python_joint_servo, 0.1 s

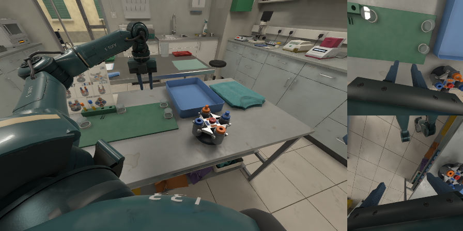R joints 137 46 -107 109 -54 97 -120, 370 -190 332, 0 0 -100, 0 100 0, 110. L joints 106 72 -90 91 -85 106 63, 437 441 233, 0 0 -100, 68 -73 0, 33. Torso joints 311. Base. Head 35 41. Camera 98 48 488, 62 43 -66, 57 -82 0
right.servo_j([2.396, 0.805, -1.866, 1.901, -0.943, 1.698, -2.091])
right.gripper.move(0.110)
left.servo_j([1.856, 1.264, -1.567, 1.594, -1.480, 1.844, 1.097])
left.gripper.move(0.033)
torso.move(0.311)
base.move(0.000, 0.000, 0.000)
head.move(0.610, 0.714)

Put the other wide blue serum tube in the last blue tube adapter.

left.servo_j([1.855, 1.362, -1.553, 1.561, -1.519, 1.870, 0.961])
head.move(0.609, 0.714)
